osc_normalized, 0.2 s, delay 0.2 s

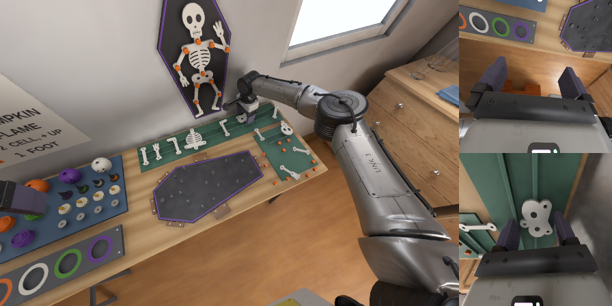R 687 -261 30, 0 0 -100, 96 27 0, 62. L 372 319 319, 0 0 -100, 9 -100 0, 94. Camera 222 -21 582, 46 -16 -87, -32 -95 0

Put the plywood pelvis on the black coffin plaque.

[0.001, -0.002, -0.006, 0.000, 0.000, 0.000, 0.53, 0.000, 0.000, 0.000, 0.000, 0.000, 0.000, -1.00]
